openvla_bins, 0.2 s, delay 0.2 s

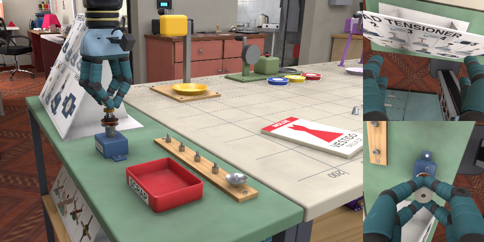R -141 -42 638, 0 95 31, -74 21 -64, 0, tips 19 -5 131, 19 7 131, -19 6 130, -19 -6 130. L -281 -337 829, 0 95 31, 63 24 -73, 112, tips 19 66 131, 19 -66 131, -19 -66 131, -19 66 131. Camera 272, 0 -95 -32

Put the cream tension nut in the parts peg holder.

128 126 127 128 128 128 0 128 127 129 128 130 130 128 130 129 128 126 129 128 128 128 128 128 128 255 128 128 128 128 128 128 128 128 128 128 128 128
